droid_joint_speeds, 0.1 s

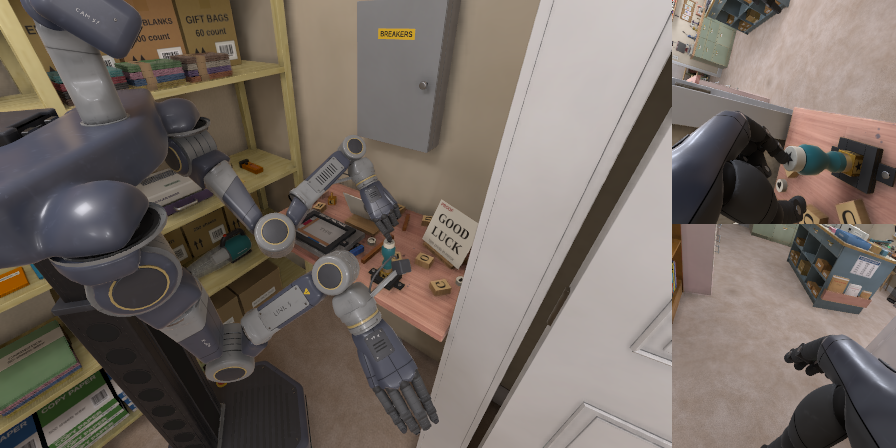R joints -29 18 29 113 -49 -95 66, 461 -320 133, 33 -9 -94, 14 -98 14, 96, tips 15 -12 123, 21 106 124, 4 106 125, -13 107 122, -28 104 102. L joints -42 60 64 89 -11 -109 -113, 549 80 159, 38 1 -92, -3 100 0, 23, tips 15 -21 124, 15 -74 126, 6 -44 74, -10 -40 66, -21 -40 59. Torso joints 597. Base. Camera 304 -566 672, 14 80 -58, 98 -19 -4

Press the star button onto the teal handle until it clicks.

[0.00, 0.00, 0.00, 0.00, 0.00, 0.00, 0.00, 0.00, 0.000, 0.000, 0.000, 0.000, 0.000, 0.000, 0.000, 0.000, 0.000, 0.000, 0.000, 0.000, 0.000, 0.000, 0.000, 0.00, -0.01, 0.00, -0.01, 0.00, 0.01, 0.00, 0.76, 0.000, 0.000, 0.000, 0.000, 0.000, 0.000, 0.000, 0.000, 0.000, 0.000, 0.000, 0.000, 0.000, 0.000, 0.000, 0.000, 0.000, 0.000, 0.00]
